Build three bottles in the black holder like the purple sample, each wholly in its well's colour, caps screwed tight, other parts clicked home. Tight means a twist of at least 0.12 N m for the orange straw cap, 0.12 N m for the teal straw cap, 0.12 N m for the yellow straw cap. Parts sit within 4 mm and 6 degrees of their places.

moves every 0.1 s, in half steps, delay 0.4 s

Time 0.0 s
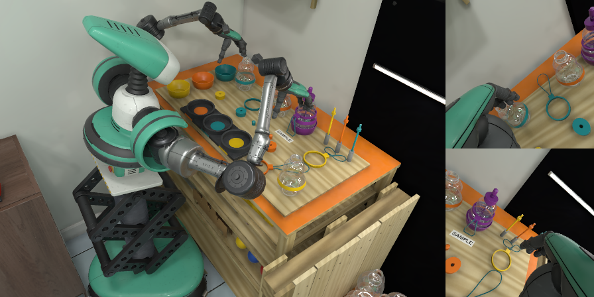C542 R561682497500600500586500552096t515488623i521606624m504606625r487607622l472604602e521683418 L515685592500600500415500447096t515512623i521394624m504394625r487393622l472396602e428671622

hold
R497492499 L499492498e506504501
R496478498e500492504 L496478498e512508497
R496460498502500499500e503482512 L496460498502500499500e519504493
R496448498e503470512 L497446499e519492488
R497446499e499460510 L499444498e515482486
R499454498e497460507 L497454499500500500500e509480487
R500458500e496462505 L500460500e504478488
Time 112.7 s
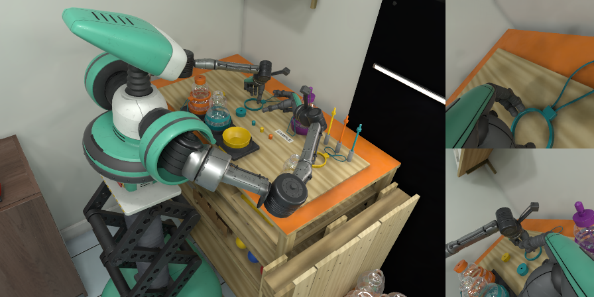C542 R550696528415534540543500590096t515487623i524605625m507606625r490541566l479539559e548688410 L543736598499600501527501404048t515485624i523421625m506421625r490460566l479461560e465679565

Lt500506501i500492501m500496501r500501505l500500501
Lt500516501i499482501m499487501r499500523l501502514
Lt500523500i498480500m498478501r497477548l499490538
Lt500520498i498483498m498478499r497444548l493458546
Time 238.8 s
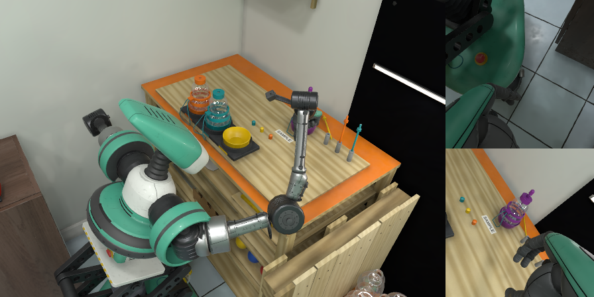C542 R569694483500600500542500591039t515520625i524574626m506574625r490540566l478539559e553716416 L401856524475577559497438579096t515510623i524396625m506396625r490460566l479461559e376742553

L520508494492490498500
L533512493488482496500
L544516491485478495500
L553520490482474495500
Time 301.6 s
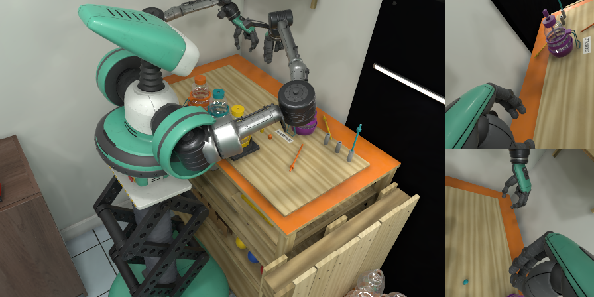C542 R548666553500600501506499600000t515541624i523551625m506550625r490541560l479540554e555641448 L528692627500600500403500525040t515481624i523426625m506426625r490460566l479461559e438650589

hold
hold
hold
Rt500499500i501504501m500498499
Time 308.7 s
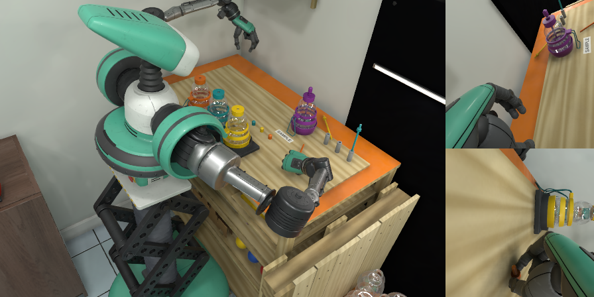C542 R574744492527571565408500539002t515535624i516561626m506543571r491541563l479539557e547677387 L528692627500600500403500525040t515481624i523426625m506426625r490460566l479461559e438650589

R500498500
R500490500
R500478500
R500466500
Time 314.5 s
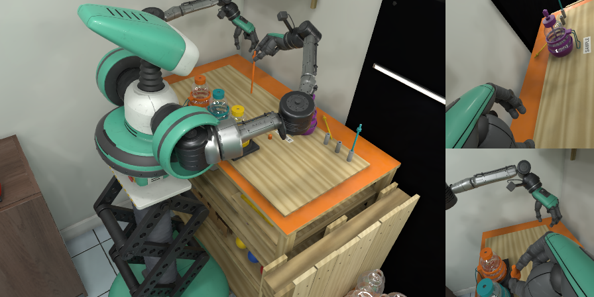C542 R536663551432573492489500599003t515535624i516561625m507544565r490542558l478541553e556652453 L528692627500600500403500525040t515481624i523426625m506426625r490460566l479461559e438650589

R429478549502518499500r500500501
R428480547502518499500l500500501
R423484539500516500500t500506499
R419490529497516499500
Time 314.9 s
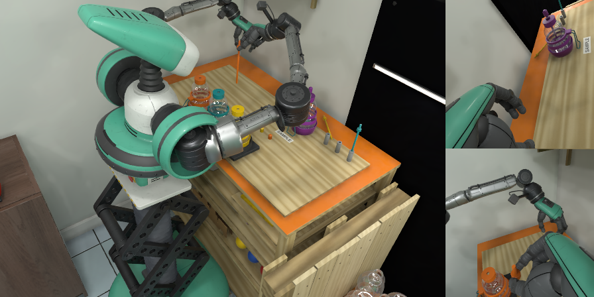C542 R522658562431572501501500600003t515535624i516561625m507544565r490542558l478541552e553648457 L528691627500600500403500525040t515481624i523426625m506426625r490460566l479461559e438650589

R416498520497514499500e472458515
R416504513497512499500e470454512
R429510507497508499500
R444514505497506499500t501506498
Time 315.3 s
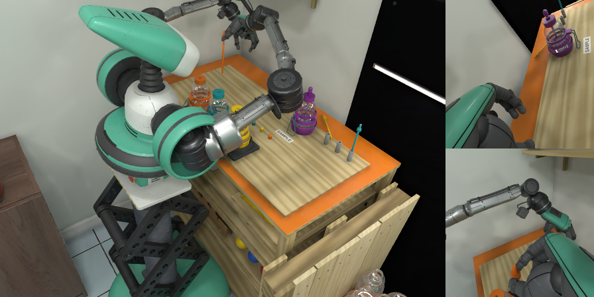C542 R506654573432573510515500599003t515535624i516561625m507544565r490542559l478541553e548640463 L528692627500600500403500525040t515481624i523426625m506426625r490460566l479461559e438650589

R464514503498504501500
R479510501498504501500
R490508499
hold
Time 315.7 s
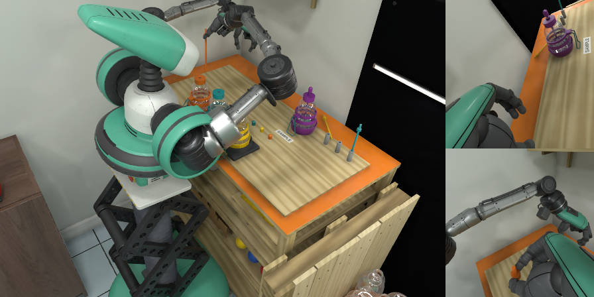C542 R490654577433573514523502597003t515534625i516561625m507544565r490542559l478541553e542632466 L528691627500600500403500525040t515481624i523426625m506426625r490460566l479461559e438650589

hold
R500498500
hold
hold
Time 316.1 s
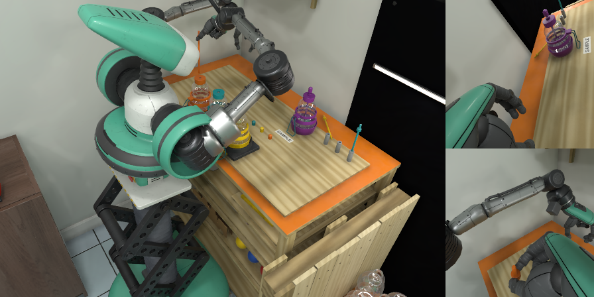C542 R484657577433573515525504597003t515535624i516561625m507544565r490542559l478541553e540630467 L528692627500600500403500525040t515481624i523426625m506426625r490460566l479461559e438650589

R502504499502500496500
R503510498504500495500
R502514496502500496500
R501516497
R500512500
R500508500
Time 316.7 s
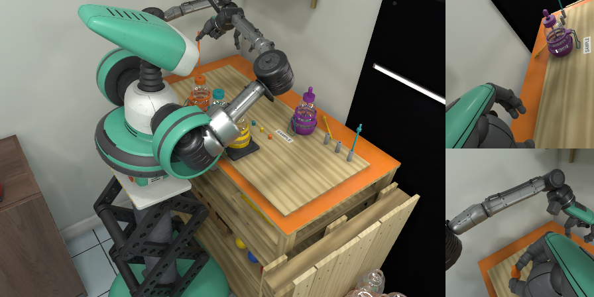C542 R484657577434574515525503597003t515535624i516561625m507544565r490542559l478541553e540630467 L528692627500600500403500525040t515481624i523426625m506426625r490460566l479461559e438650589

R500504500
hold
hold
hold
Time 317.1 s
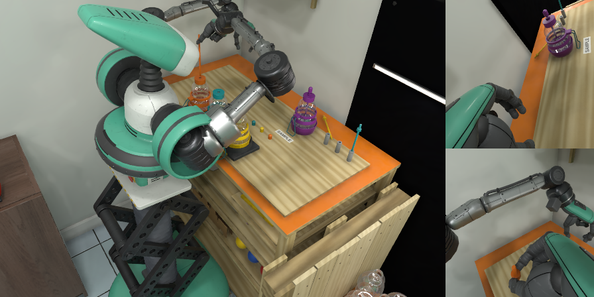C542 R485660577435574516525502597003t515535624i516561625m507544565r490542559l478541553e541630466 L528692627500600500403500525040t515481624i523426625m506426625r490460566l479461559e438650589

R497502499
R497504499
R497506499
R500508500
R500510500
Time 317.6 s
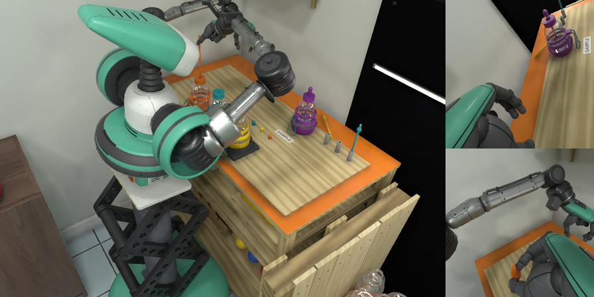C542 R485661577435574516525502597003t515535624i516561625m507544565r490542559l478541553e541631466 L528692627500600500403500525040t515481624i523426625m506426625r490460566l479461559e438650589

R499510498
R499506498
hold
R500500500
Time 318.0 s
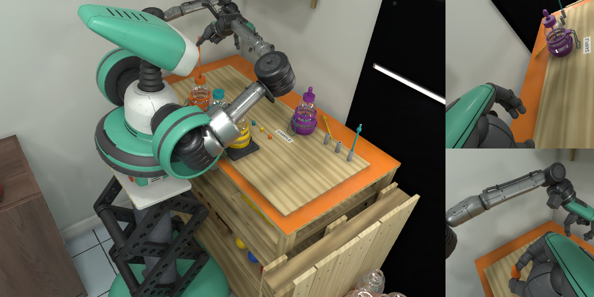C542 R485662577435574516525502597003t515535624i516561625m507544565r490542559l478541553e541631466 L528692627500600500403500525040t515481624i523426625m506426625r490460566l479461559e438650589

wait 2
R500514500
R500530500
R500546500e503506501
R502554499
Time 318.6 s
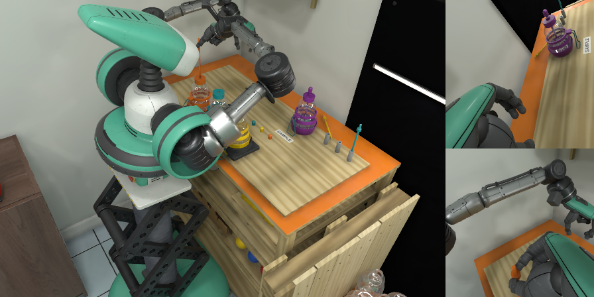C542 R484664577435574516525502597003t515535624i516561625m507544565r490542559l478541553e541631467 L528692627500600500403500525040t515481624i523426625m506426625r490460566l479461559e438650589

R499560498
R502562499
R500562500
R500560500
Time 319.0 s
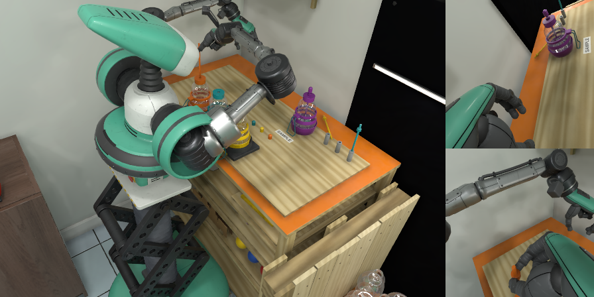C542 R484670577435574516525502597003t515535624i516561625m507544565r490542559l478541553e542633467 L528692627500600500403500525040t515481624i523426625m506426625r490460566l479461559e438650589

R499560498
R501558497e498508508
R500550500
R500538500
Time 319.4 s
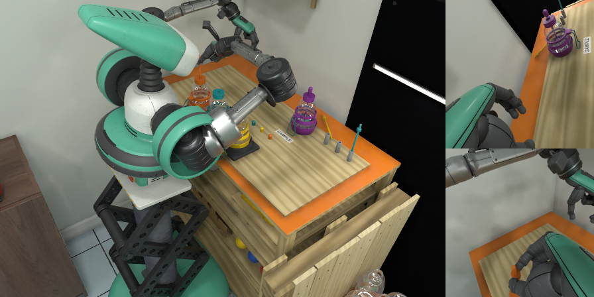C542 R485683577435574515525502597003t515535624i516561625m507544565r490542559l478541553e543636468 L528692627500600500403500525040t515481624i523426625m506426625r490460566l479461559e438650589

R500528500
R502518499
hold
hold
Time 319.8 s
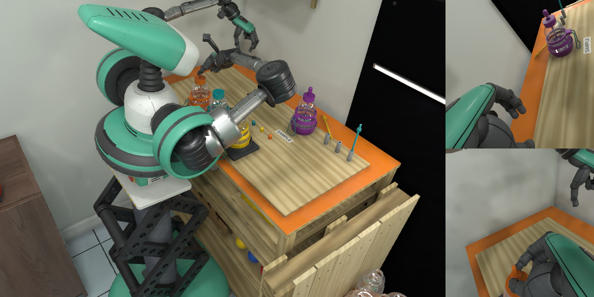C542 R485693577435574515525502597003t515535624i516561625m507544565r490542559l478541553e543639470 L528691627500600500403500525040t515481624i523426625m506426625r490460566l479461559e438650589

hold
hold
R500502500t501505499i500496499
R500504500t500502500i500499500
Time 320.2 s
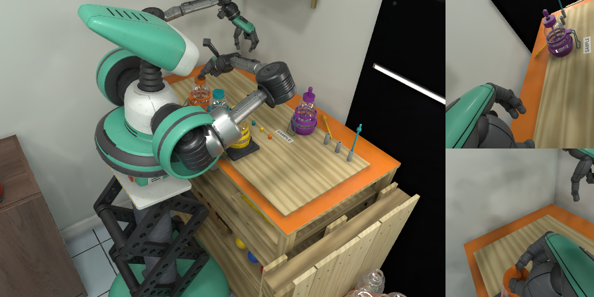C542 R485697577435574515525502597003t515535624i516561625m507544565r490542559l478541553e543640470 L528692627500600500403500525040t515481624i523426625m506426625r490460566l479461559e438650589

Rt500499500i500501500
Rt500499500i500501500
Rt500498500i500502500
Rt500497500i500502500
Rt500493500i500505500m500500501r500500501l500500501
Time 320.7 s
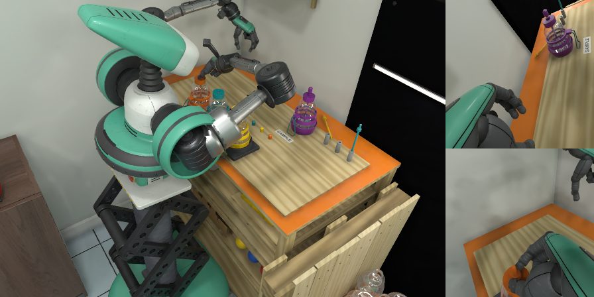C542 R485698577435574515525502597004t515534625i516562625m507544565r490542559l478541553e543640471 L528692627500600500403500525040t515481624i523426625m506426625r490460566l479461559e438650589

R500498500t500489500i500509500m500501503r500500502l501498503
R500484500i499507500m500501504l501499504
R500466500m500499506r500500502l500499504
R505444497r500500502l500500502
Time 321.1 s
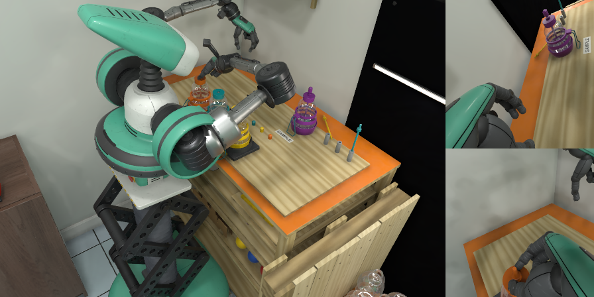C542 R485698577435574515525502597008t515531625i516564625m507544565r490542559l478541553e543640471 L528692627500600500403500525040t515481624i523426625m506426625r490460566l479461559e438650589

R517434489501500497500m499499504l500500502
R551448475499502491500r500500502e518480458
R585472458497502488500e529486441
R605492448496504486500r500500502
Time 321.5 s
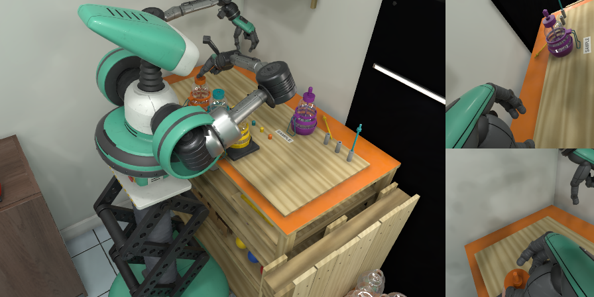C542 R485694577435575515525502597021t515522625i515572625m507544571r490542562l478539558e543640470 L528692627500600500403500525040t515481624i523426625m506426625r490460566l479461559e438650589

R610498445495504484500r500499501
R608504446495504484500r500499501
R606504447495502484500r500499501
R605506448495502484500e523512438
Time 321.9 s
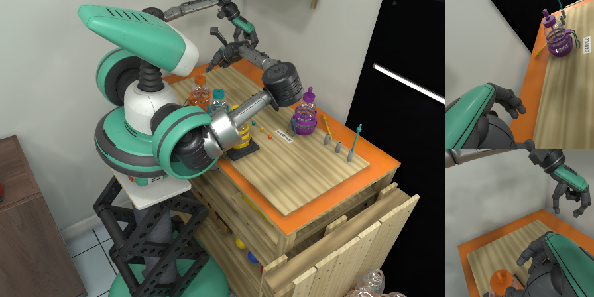C542 R494685572439578516526501596022t515521625i515572625m506544574r490542564l478539559e546636462 L528692627500600500403500525040t515481624i523426625m506426625r490460566l479461559e438650589

R606504447495502484500e517506440
R606504447497504483500r500500501e513506442
R606504447495504484500e511508446
R607504449495504484500e510512451
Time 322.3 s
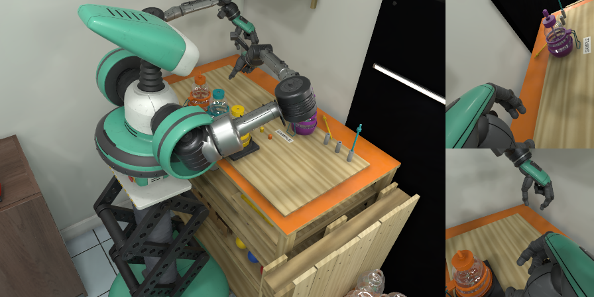C542 R517686561448584515529501596022t515521625i515572625m506544574r490541565l478539559e553638448 L528692627500600500403500525040t515481624i523426625m506426625r490460566l479461559e438650589

R607504449495504484500e507512455
R606506447495504484500e505510459
R606504447495504484500
R606502447495504484500
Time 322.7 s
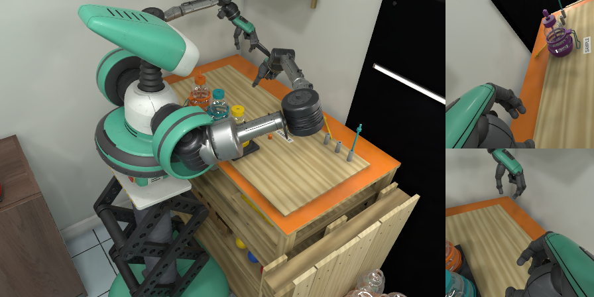C542 R541687549459590513532501595022t515521625i515572625m506544574r490541566l478539559e556640436 L528692627500600500403500525040t515481624i523426625m506426625r490460566l479461559e438650589

R606506447494502483500
R607506449494502483500e502508480
R607504449493504485500e500504486
R605504448493504485500e501504490
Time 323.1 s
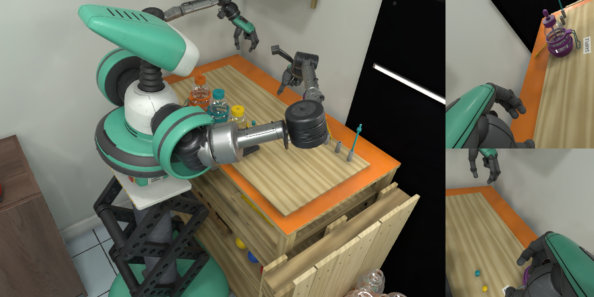C542 R563688538469594511535500594022t515521625i515572625m506544574r490541566l478539559e558642427 L528692627500600500403500525040t515481624i523426625m506426625r490460566l479461559e438650589

R605508448495504484500e503510493
R607506449495504484500
R607504449495504484500
R605504448495504484500
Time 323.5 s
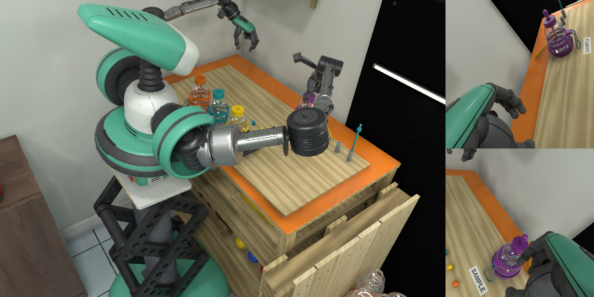C542 R586689528480598507537501593022t515521625i515572625m506544574r490541566l478539559e558644423 L528691627500600500403500525040t515481624i523426625m506426625r490460566l479461559e438650589

R603508449494504483500
R594510455493504485500e500506519
R580514462494504487500
R556516472
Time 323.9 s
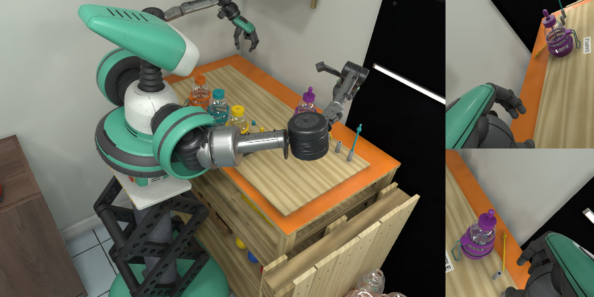C542 R608691517490599504539500592022t515521625i515572625m506544574r490541566l478539559e559647422 L528692627500600500403500525040t515481624i523426625m506426625r490460566l479461559e438650589

R533520484
hold
R503506498
hold
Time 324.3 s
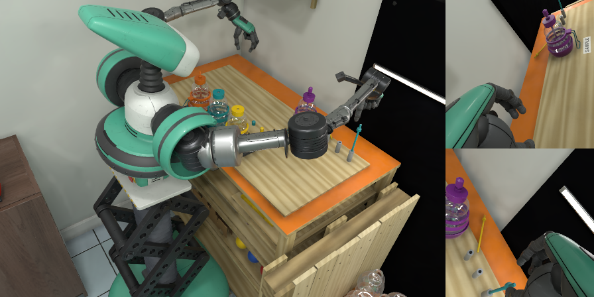C542 R626693508499600500541500591022t515521625i515572625m506544574r490541566l478539559e559649425 L528692627500600500403500525040t515481624i523426625m506426625r490460566l479461559e438651589

hold
hold
R500508500
R500520500
R500530500
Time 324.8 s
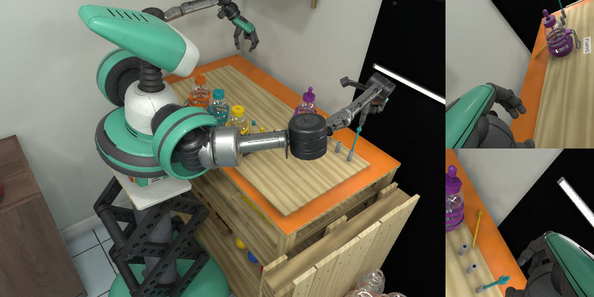C542 R629696506500600500541500591022t515521625i515572625m506544574r490541566l478539559e560651427 L528691627500600500403500525040t515481624i523426625m506426625r490460566l479461559e438650589

R502534499
R502536499
R499536498
R500526500
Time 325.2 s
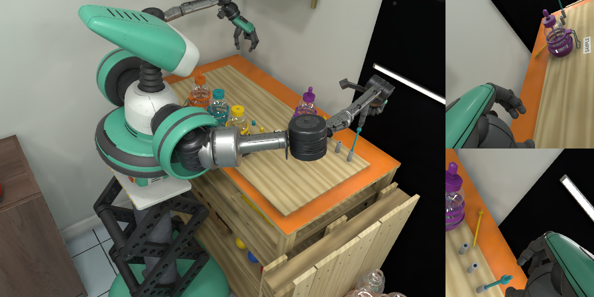C542 R629699506500600500541500591022t515521625i515572625m506544574r490541566l478539559e560652426 L528692627500600500403500525040t515481624i523426625m506426625r490460566l479461559e438650589

R500518500
hold
R498502501
hold
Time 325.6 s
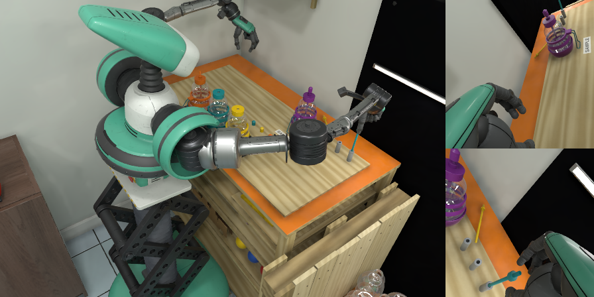C542 R629705506500600500541500591022t515521625i515572625m506544574r490541566l478539559e560655426 L528692627500600500403500525040t515481624i523426625m506426625r490460566l479461559e438650589

hold
hold
hold
Rt500504500i500497500
Rt500506500i500495500
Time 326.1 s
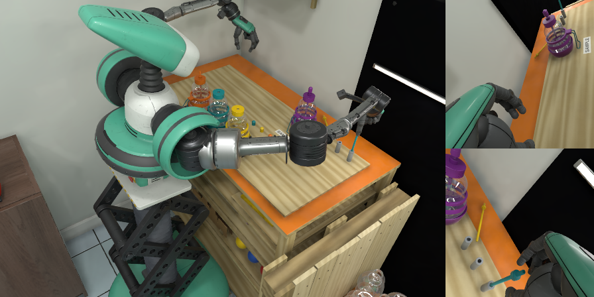C542 R629708506500600500541500591022t515521625i515572625m506544574r490541566l478539559e561656426 L528692627500600500403500525040t515481624i523426625m506426625r490460566l479461559e438650589

Rt500506500i500494500
Rt500505500i500494500
Rt500505500i500494500
Rt500505500i500494500
Rt500505500i500494500
Rt500505500i501494500
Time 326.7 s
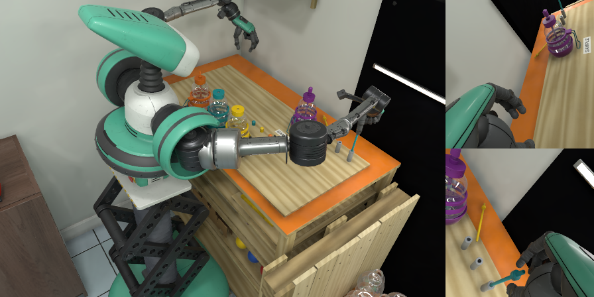C542 R629707506500600500541500591013t515527625i515568626m506544574r490541566l478539559e561656426 L528692627500600500403500525040t515481624i523426625m506426625r490460566l479461559e438650589

Rt500501500i500497500
Rt501506498i501494498r500500499
Rt501511496i502490496m500500497r500500497l501500498
Rt501514495i502487495
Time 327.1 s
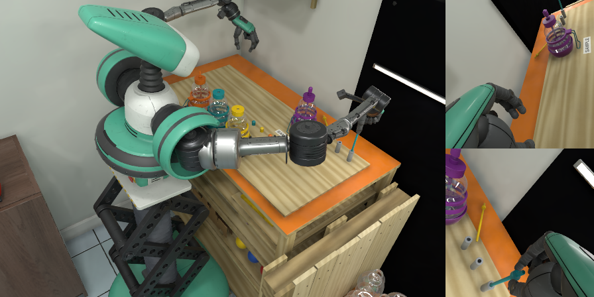C542 R629707506500600500541500591005t515532625i515561626m506544574r490541566l478539559e561656426 L528692627500600500403500525040t515481624i523426625m506426625r490460566l479461559e438650589

Rm500500497r500500497l501500497
Rm500500497r500500497
Ri502487496m500500497l500500498
Rt502513496m500500497r500500497l500500498
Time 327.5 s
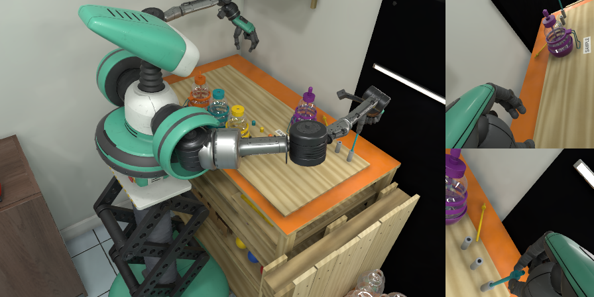C542 R629707506500600500541500591003t515533624i516559626m506544572r490541564l479539558e561656426 L528692627500600500403500525040t515481624i523426625m506426625r490460566l479461559e438650589

hold
Rm500500497r499500497l500501498
R499496498
R499488498m500500497r500501498l500501498
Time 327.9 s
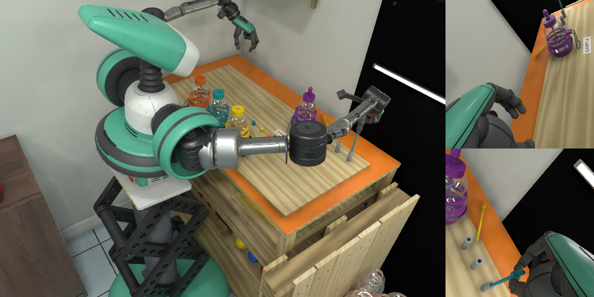C542 R629707506500600500541500591003t515534624i516559626m506544569r491540561l479539555e561656426 L528692627500600500403500525040t515481624i523426625m506426625r490460566l479461559e438650589

R500478500
R500470500m500500497r500501499l500501498
R500464500e495478503
R499458498m500501499r499501499
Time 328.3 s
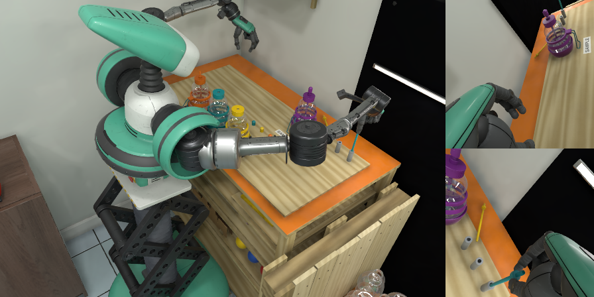C542 R629707506500600500541500591003t515534624i516559626m506544566r490540558l478540553e561656426 L528692627500600500403500525040t515481624i523426625m506426625r490460566l479461559e438650589

R500452500
R499454498
R500452500
R500456500
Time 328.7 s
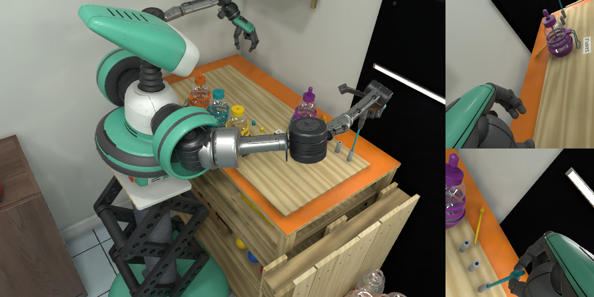C542 R629701506500600500541500591003t515534624i516559626m506545563r490541557l478541551e560654426 L528691627500600500403500525040t515481624i523426625m506426625r490460566l479461559e438650589

R500464500
R499470498
R499480498
hold
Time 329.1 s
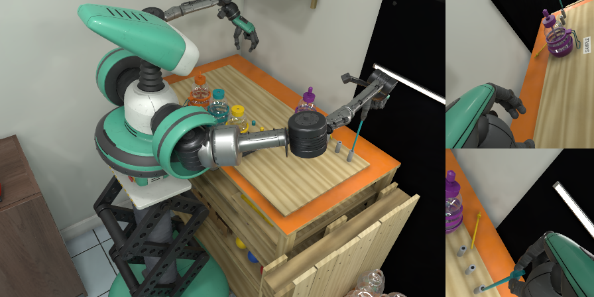C542 R629692506500600500541500591003t515534624i516559626m506545563r490542556l478542551e560650427 L528692627500600500403500525040t515481624i523426625m506426625r490460566l479461559e438650589

hold
hold
R490498504t502511497i502489496r500501499
R478496507500498500500t501510498i501490497
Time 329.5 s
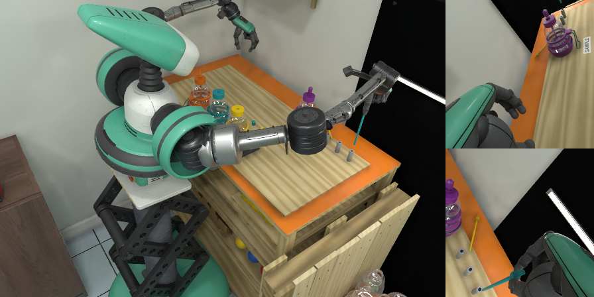C542 R629686506500600500541500591003t515534624i516559626m506545563r490542556l478542551e559648428 L528691627500600500403500525040t515481624i523426625m506426625r490460566l479461559e438650589

R466492510500496500500t501509498i501491497
R456490513500496500500t501508498i501493498
R447488517500496500500r500500501l500500501e494482475
R439488519500496500500t501507498m500499501
R433488521500494500500i501493498r500500501l501500501
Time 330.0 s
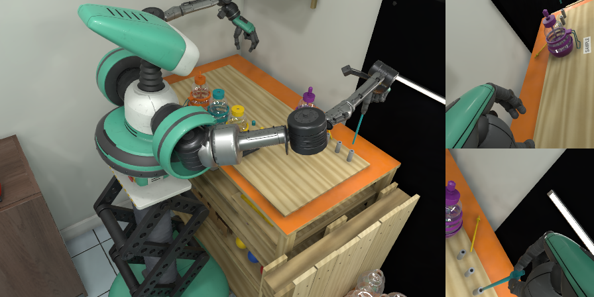C542 R627686507500600500541500591004t515533624i516559626m506545563r490543556l478542551e559648427 L528692627500600500403500525040t515481624i523426625m506426625r490460566l479461559e438650589

R433488521498494501500m500499502r500500501
R433486521498494501500l501499501
R433488521500494500500i501494498
R433488521500494500500t501506498r500499501
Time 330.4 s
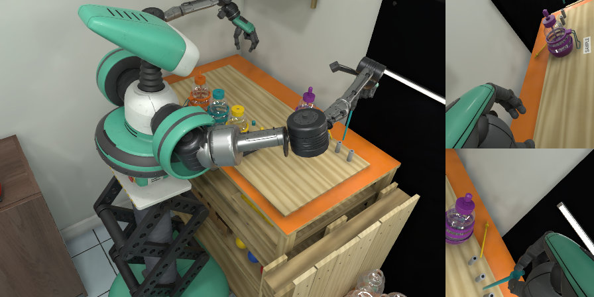C542 R617684510500600500538500592004t515533625i516559626m506545563r490543557l478542551e558645422 L528692627500600500403500525040t515481624i523426625m506426625r490460566l479461559e438650589

R436488522501494502500m500500501l500500501e493482493
R450490518e493482497
R464492511e496490498
R482498505
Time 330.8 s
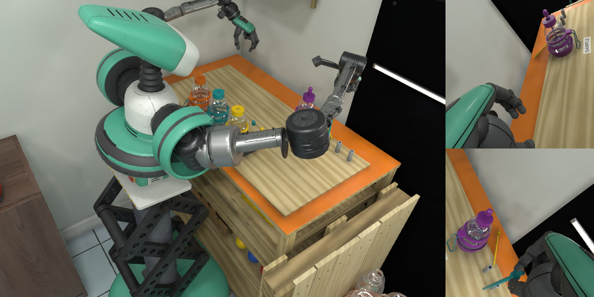C542 R604682515501600500535500594003t515533625i516559626m506544565r490543558l479541552e557643418 L528691627500600500403500525040t515481624i523426625m506426625r490460566l479461559e438650589

R494498502500498500500
R500500500
hold
hold
